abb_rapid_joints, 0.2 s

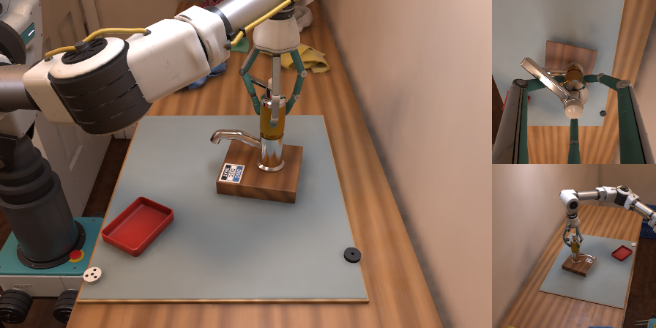R joints 121 33 -90 75 -79 102 -107, 651 -121 181, -1 0 -100, 87 -49 -1, 45, tips 0 -29 199, 25 14 199, -25 15 199. Torso joints 172. Base. Camera 608 -860 654, -1 77 -63, 100 1 -1
MoveAbsJ [120.8,32.6,-90.1,75.0,-78.6,102.3,-106.8], vmax, fine, tool0;
g_MoveTo 44.7;
Set_thumb [0.0,-28.7,198.9];
Set_index [24.9,14.2,199.1];
Set_middle [-24.6,15.1,199.2];
Set_torso [171.9];
Set_base [0.0,0.0,0.0];

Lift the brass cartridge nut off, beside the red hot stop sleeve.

MoveAbsJ [119.8,32.3,-88.0,74.6,-79.9,103.7,-146.1], vmax, fine, tool0;
g_MoveTo 29.8;
Set_thumb [0.0,-12.5,195.2];
Set_index [3.9,3.2,192.0];
Set_middle [-4.6,1.1,192.2];
